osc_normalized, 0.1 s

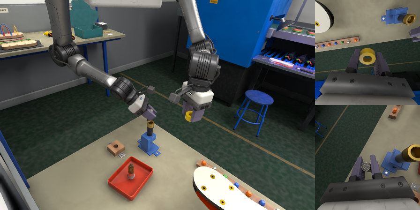R 292 25 934, 44 62 -65, 82 -57 1, 19. L 486 72 1063, 0 0 -100, -100 1 0, 38. Base. Camera 858 -296 1430, -71 43 -56, 47 88 8

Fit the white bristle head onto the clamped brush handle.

[0.037, -0.020, 0.129, 0.000, 0.000, 0.000, 0.69, 0.000, 0.000, 0.000, 0.000, 0.000, 0.000, 0.31, 0.000, 0.000, 0.000]
